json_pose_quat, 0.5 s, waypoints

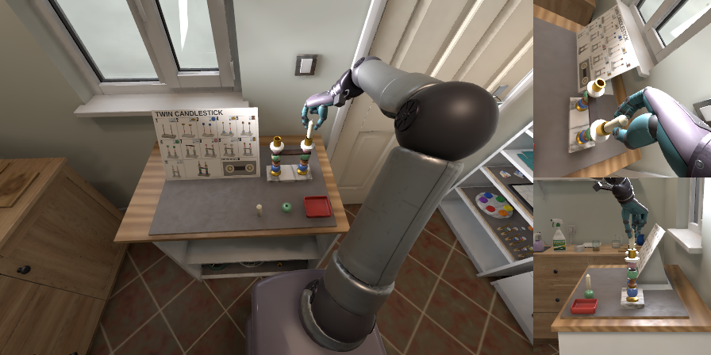R 607 -57 292, 0 0 -100, 60 80 0, 12, tips 15 33 124, 24 62 126, 6 59 125, -10 40 58, -21 40 53. Base. Head -4 52. Camera 18 148 753, 62 -4 -78, -7 -100 0
{"arm": {"position": [0.607, -0.057, 0.292], "rotation": [0.001, 0.316, 0.949, 0.000], "gripper": 0.012, "thumb": [0.015, 0.033, 0.124], "index": [0.024, 0.062, 0.126], "middle": [0.006, 0.059, 0.125], "ring": [-0.010, 0.040, 0.058], "little": [-0.021, 0.040, 0.053]}, "base": [0.000, 0.000, 0.000], "head": [-0.071, 0.901]}

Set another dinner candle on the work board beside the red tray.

{"arm": {"position": [0.537, -0.090, 0.245], "rotation": [-0.002, 0.337, 0.941, -0.002], "gripper": 0.000, "thumb": [0.016, 0.042, 0.122], "index": [0.022, 0.055, 0.123], "middle": [0.006, 0.057, 0.124], "ring": [-0.011, 0.042, 0.057], "little": [-0.022, 0.042, 0.051]}}
